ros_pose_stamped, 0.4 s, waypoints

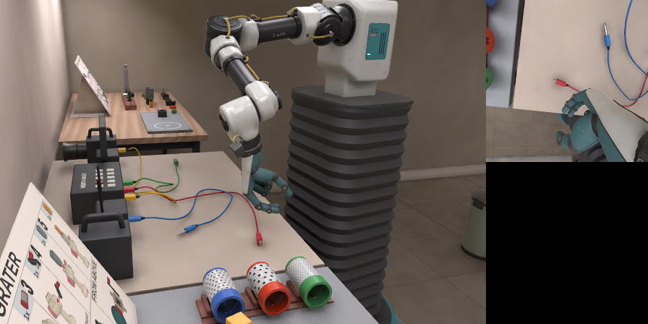R 336 -506 101, 40 74 -55, -43 -38 -82, 36, tips 15 22 124, 24 73 125, 7 73 126, -10 40 66, -22 39 60. Base. Camera 1121 -1036 503, -83 45 -32, 47 88 4
pose: {position: {x: 0.3364, y: -0.5064, z: 0.1007}, orientation: {x: -0.827, y: 0.299, z: -0.073, w: 0.471}}
gripper: {position: 0.0361}
thumb: {thumb_x: 0.0151, thumb_y: 0.0216, thumb_z: 0.1241}
index: {index_x: 0.0235, index_y: 0.0726, index_z: 0.1254}
middle: {middle_x: 0.0066, middle_y: 0.0728, middle_z: 0.1255}
ring: {ring_x: -0.0098, ring_y: 0.0402, ring_z: 0.0659}
little: {little_x: -0.0216, little_y: 0.0387, little_z: 0.0598}
base: {forward: 0.0000, left: 0.0000, turn_left: 0.000}

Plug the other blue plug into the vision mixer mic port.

pose: {position: {x: 0.2961, y: -0.5654, z: 0.0993}, orientation: {x: -0.873, y: 0.402, z: -0.011, w: 0.276}}
gripper: {position: 0.0365}
thumb: {thumb_x: 0.0152, thumb_y: 0.0213, thumb_z: 0.1241}
index: {index_x: 0.0235, index_y: 0.0727, index_z: 0.1254}
middle: {middle_x: 0.0066, middle_y: 0.0729, middle_z: 0.1255}
ring: {ring_x: -0.0099, ring_y: 0.0403, ring_z: 0.0657}
little: {little_x: -0.0212, little_y: 0.0392, little_z: 0.0595}
